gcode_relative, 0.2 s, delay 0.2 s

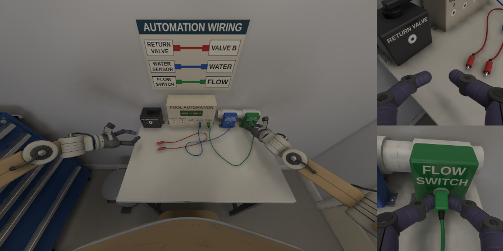R 568 -361 53, 88 -5 -48, -3 -100 4, 12, tips 0 -13 145, 0 15 146. L 467 264 88, 60 -60 -54, -71 -71 0, 21, tips 0 19 145, 0 -18 146. Base. Head 0 49. Camera 94 0 590, 66 0 -75, 0 -100 0

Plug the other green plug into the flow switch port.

T1 G91 G1 X-19.3 Y5.9 Z18.9 A-0.1 B0.1 C2.5 S18.5
T2 G91 G1 X-1.5 Y-15.1 Z-9.3 A-1.8 B-1.3 C-6.9 S13.8
T2 M100 (thumb) 0.0 -0.5 -0.5
T2 M100 (index) 0.0 -0.1 -0.7
